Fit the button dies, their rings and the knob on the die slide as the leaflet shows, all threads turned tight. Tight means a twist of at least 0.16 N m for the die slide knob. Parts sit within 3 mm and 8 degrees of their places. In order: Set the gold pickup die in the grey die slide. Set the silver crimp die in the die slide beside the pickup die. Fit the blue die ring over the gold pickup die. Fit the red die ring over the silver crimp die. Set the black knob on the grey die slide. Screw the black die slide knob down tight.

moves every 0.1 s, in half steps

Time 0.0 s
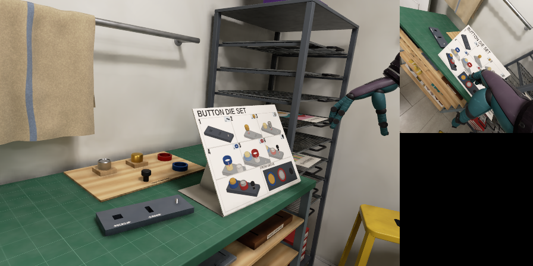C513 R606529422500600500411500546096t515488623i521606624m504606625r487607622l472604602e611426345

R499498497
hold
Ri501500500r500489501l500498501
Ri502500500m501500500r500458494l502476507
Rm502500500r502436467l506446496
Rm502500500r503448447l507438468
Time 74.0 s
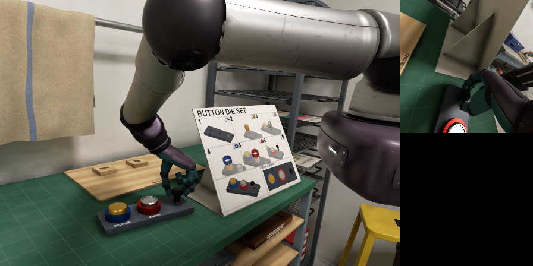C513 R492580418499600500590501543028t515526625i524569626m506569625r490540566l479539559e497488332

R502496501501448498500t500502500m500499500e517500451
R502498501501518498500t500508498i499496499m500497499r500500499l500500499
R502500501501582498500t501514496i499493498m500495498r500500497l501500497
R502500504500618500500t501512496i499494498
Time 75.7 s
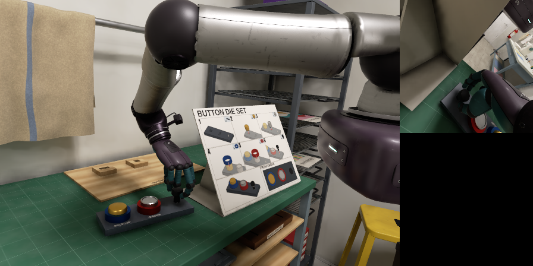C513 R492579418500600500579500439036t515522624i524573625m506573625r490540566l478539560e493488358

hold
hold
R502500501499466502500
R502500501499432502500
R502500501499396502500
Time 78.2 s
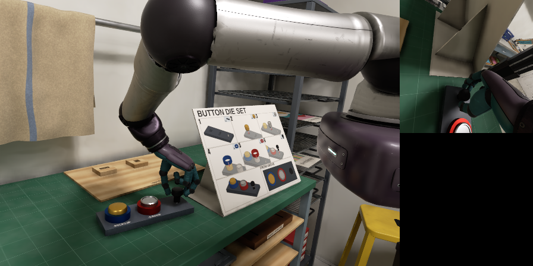C513 R492580418499600499596502526030t514525624i524570626m506570625r490540566l479539559e496489337

R502496501503384499500t501504500i500495500
R502498501503448499500i499498499m500499499
R502498501503518499500t500507498i499496499m500498499r500500499l501500499e495510511
R502498501501582498500t500511497i499494498m500496498r500500497l501500497
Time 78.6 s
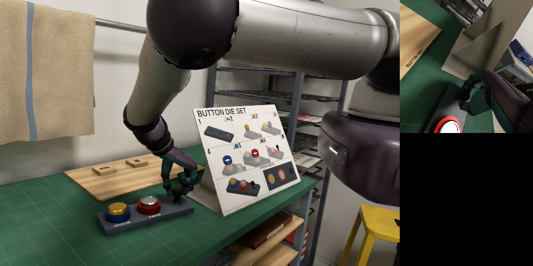C513 R492580417499600500587501549026t515528624i524568626m506569625r490540566l479539559e499488327

R503498502500618500500t501516496i499491498m500493498
R503498502498636499500t502516496m500492498r500500497
R503498502498642499500t502512497i499494498m500494498l500500499e472502634
R504498500498636499500t501504499i500498499m500499499r500500501l500500501
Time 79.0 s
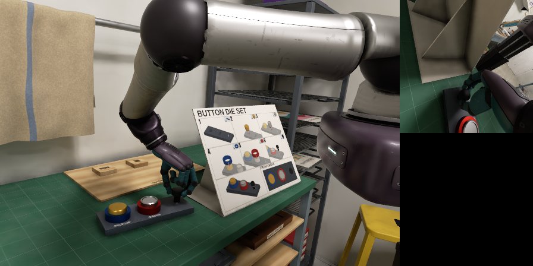C513 R492580418499600501598501481024t514528624i524567625m507568625r490540562l479539556e494489344

R503498499497614501500t500499500i500502500m500502500
R503498499497552501500t500497500i500504500m500504500e495496549
R503498499497482501500t500496500i500505500m500505500
R503500499500418500500m500503500
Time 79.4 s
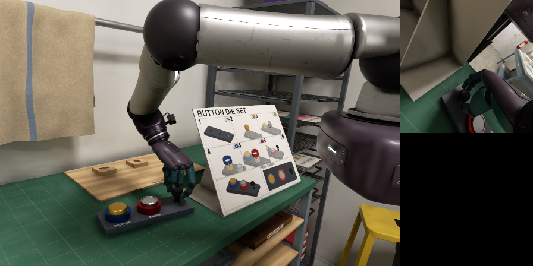C513 R492580418500600500590500457032t513524624i524572625m507572625r490540564l479539557e493489354

R501500498500382500500m500501500e515510391
R501498498500364500500t501498500r500500501l500500501
R502496501500358500500t502505500i499496500m500496500r500500502l500500502e531504366
R502496501501364498500
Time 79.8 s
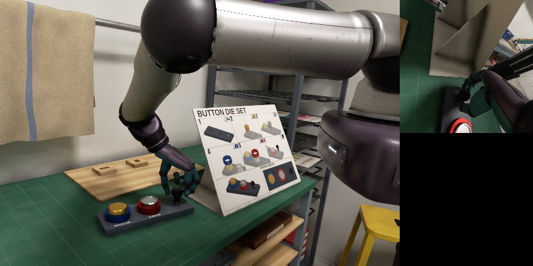C513 R492580418499600499597501526031t515525624i524571625m507571625r490540565l479539559e496489337

R502496501503384499500m500496500
R502496501503448499500t500499500i500496500m500496500
R502496501501518498500t500505499i500498500m500499500
R501498503500580500500t501517495i499493498m499494498r500501498l500500498
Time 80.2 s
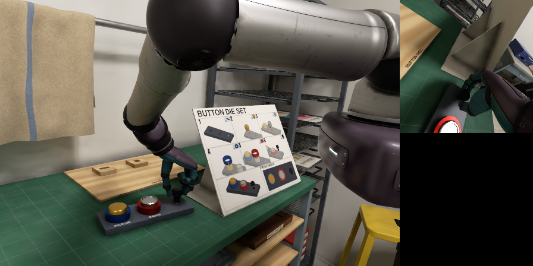C513 R492579417499600500587501549026t515527624i524568625m507568625r490540566l479539559e499488327

R501500503500618500500t502527491i498489497m499489496r500500497l501500497
R503498502500636500500
R504498500498642499500t503517495i499492498m500492497r500500498
R504498500498636499500t501505498i500497499m500498499r500500501l500500501e481502623
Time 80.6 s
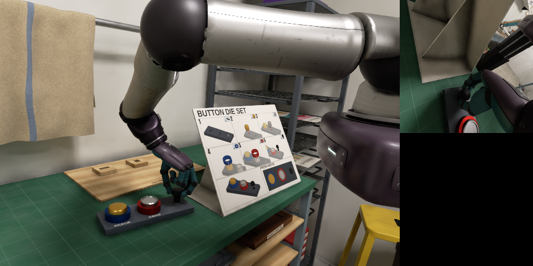C513 R491580418499600501598501481024t515529624i524568625m506568625r490540563l479539556e494489344

R504498500498614499500t500498500i500501500m500502500
R504498500498552499500t500497500i500504500m500504500
R503498499497482501500t500497500m500504500l500500501e501506487
R501498498497418501500m500502500
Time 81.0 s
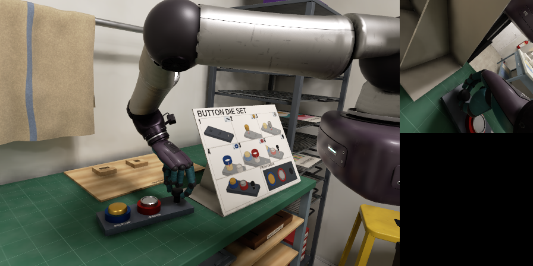C513 R492580418500600500590500457031t514525624i524571625m506572625r490540564l479539558e493489354

R501498498499382502500i500501500e515512391
R501498498500364500500t500498500r500500501
R503498499502358501500t501503501i500496501m500496501r500500502l500500501
R502498501503364499500e537494374
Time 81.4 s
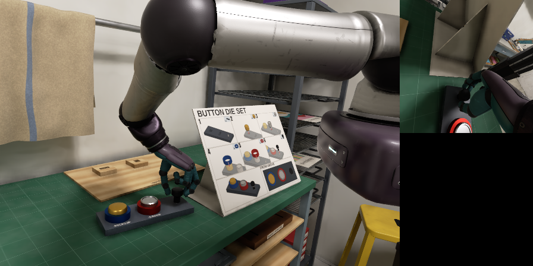C513 R492580418498600499597502526030t515525624i524570626m506570625r490540566l479539559e496490337

R502496501503384499500i500495500m500496500
R502498501501448498500t501504499
R502498501501518498500t500513496i499493498m500494498r500500498l500500498
R501498503501582498500t501519494i499490497m500491497r500500497l501500497
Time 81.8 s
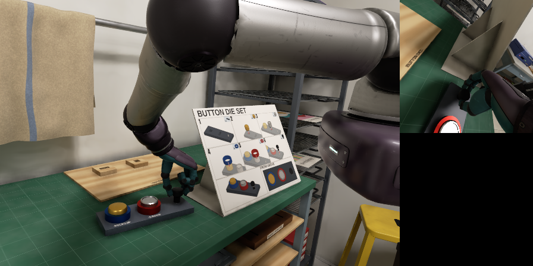C513 R492580417499600499587501549024t515528624i524568626m506568625r490540565l478539558e499489327

R502498504501618498500t501516495i499491497m500492497
R503498502500636500500t502515496i499491498m500492497r500500497l501501497
R503498502498642499500t502511497i499494499m500494498
R504498500497636501500t501504500i499498500m500498500r500500501l500500501
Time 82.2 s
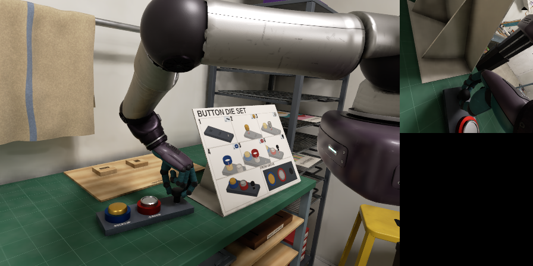C513 R492580418499600501598501481024t514528624i524567625m506567625r491540562l479540555e494489344

R503498499497614501500t500499500i500501500m500501500e488502601
R503498499497552501500t500497500i500504500m500504500
R503498499498482499500t500496500i500505500m500505500
R503498499500418500500e506512431
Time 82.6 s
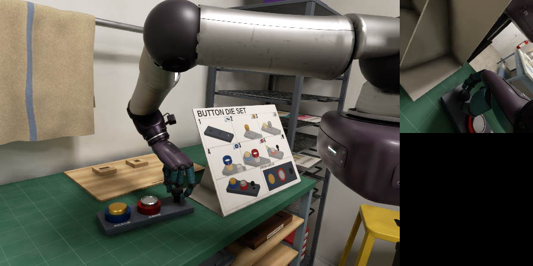C513 R492580418500600500590500457032t514524624i524571626m506572625r491540564l479539557e493489354

R501498498500382500500e515516391
R501498498500364500500t501498500r500500501l500500501
R500498500500358500500t502505500i499494500m500495500r500500502l500500503
R502498501501366498500e536492376
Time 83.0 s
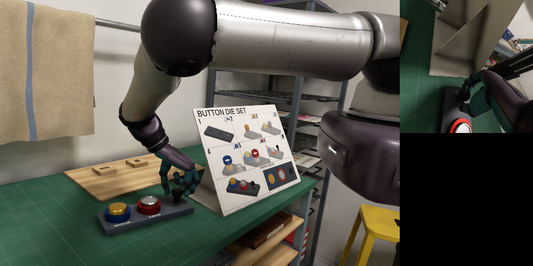C513 R492580418499600499597501526030t515525624i524570626m506570625r491540565l479539559e496490336

R502496501503380499500t501505500i500494500m500495500
R502498501503416499500t500501499i500498499m500499499
Rt500508498i500496499m500497499r500501498l500500498
R502498501t500515496i499493498m500494498r500500497
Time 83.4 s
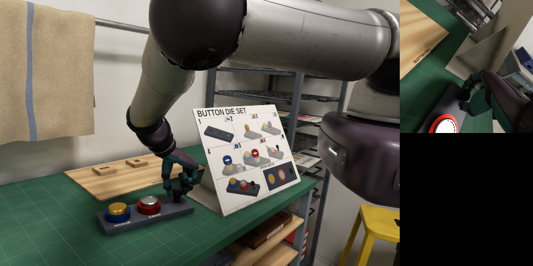C513 R492580418499600500576501565025t516527624i524568625m506568625r491540565l479539559e500488324

R502498501500492500500t501519494i499490497m500492497l501500497
Rt500513497i499493498m500495498r500500497l501501497
R503498502500498500500t500511497i499494498r500500497
Rt500510497l500500498
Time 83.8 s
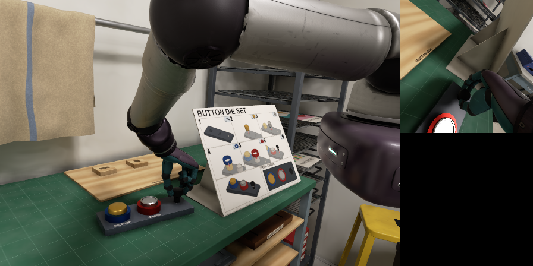C513 R492580417500600500575501566024t516528624i524567625m506568625r491540561l479540555e501488323

Rr499500497l500500498
Ri499495499m500496499l500500498
Rr500501497l500501498
Ri499494499l500501498
Rt499512497i499493499m500494498r500501498l500501498
hold
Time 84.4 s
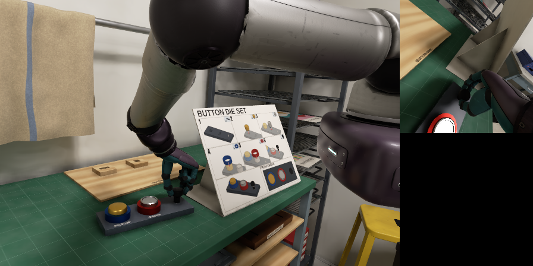C513 R492580418500600500575500566024t516528624i524567625m506568625r490541557l478541552e501488323

hold
R503498502t500511497m500495498r500501499
R502498504
Rt499510498i499495499m500496499r500502499l500500499
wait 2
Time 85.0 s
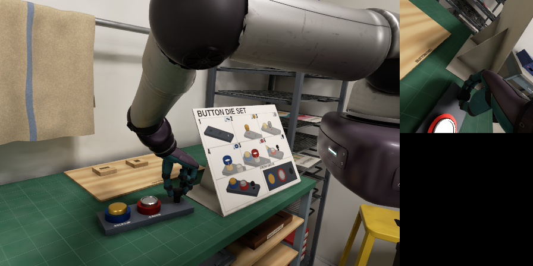C513 R492580418500600500575500566025t515527624i523567626m506567625r490543556l478542551e501488323

R503498502500532500500t500510498i500496499m500497499
R503498502500568500500t500508498
R503500502501604498500t500507498i500497499
R503498502500626500500t501507498
